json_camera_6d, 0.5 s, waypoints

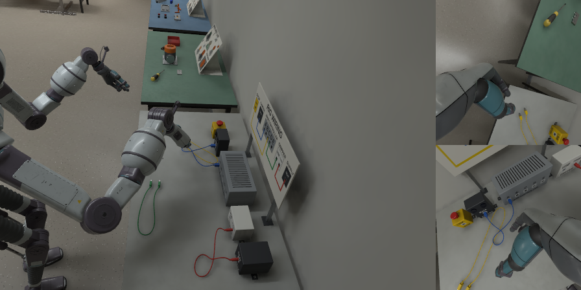R -193 -39 1414, -23 1 97, 66 74 15, 71, tips 21 -5 153, 22 119 155, 9 54 92. L -538 -338 1685, 83 54 12, 34 -33 -88, 10, tips 22 -36 153, 23 -80 155, 9 -54 93. Base. Camera 1885, 14 -75 -65
{"right": {"position": [-0.193, -0.039, 1.414], "rotation": [0.719, -0.673, 0.174, 0.656, 0.740, 0.150], "gripper": 0.071, "thumb": [0.021, -0.005, 0.153], "index": [0.022, 0.119, 0.155], "middle": [0.009, 0.054, 0.092]}, "left": {"position": [-0.538, -0.338, 1.685], "rotation": [0.435, -0.776, 0.457, 0.344, -0.326, -0.881], "gripper": 0.010, "thumb": [0.022, -0.036, 0.153], "index": [0.023, -0.080, 0.155], "middle": [0.009, -0.054, 0.093]}, "base": [0.000, 0.000, 0.000]}

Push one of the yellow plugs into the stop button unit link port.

{"right": {"position": [-0.213, -0.083, 1.481], "rotation": [0.474, -0.867, 0.151, 0.818, 0.498, 0.288], "gripper": 0.041, "thumb": [0.021, 0.016, 0.153], "index": [0.022, 0.098, 0.155], "middle": [0.009, 0.054, 0.093]}, "left": {"position": [-0.538, -0.338, 1.686], "rotation": [0.435, -0.776, 0.457, 0.343, -0.326, -0.881], "gripper": 0.011, "thumb": [0.021, -0.036, 0.153], "index": [0.023, -0.080, 0.155], "middle": [0.009, -0.054, 0.092]}, "base": [0.000, 0.000, 0.000]}
